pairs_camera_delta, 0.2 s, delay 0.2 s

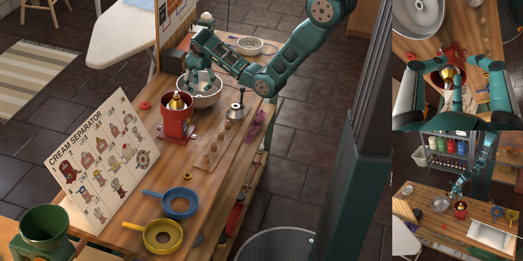R 6 -167 1859, -1 76 65, 20 64 -74, 45, tips 0 -31 153, 26 15 153, -27 15 153. Base. Camera 1290, 1 -76 -65

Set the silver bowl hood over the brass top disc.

position x=+76 y=+20 z=+57 rotation rx=+0.2 ry=-0.1 rz=-0.2 grip=+1 thumb thumb_x=+0 thumb_y=+0 thumb_z=+0 index index_x=+0 index_y=+1 index_z=+0 middle middle_x=-1 middle_y=+0 middle_z=+0 | base forward=+0 left=+0 turn_left=+0.0
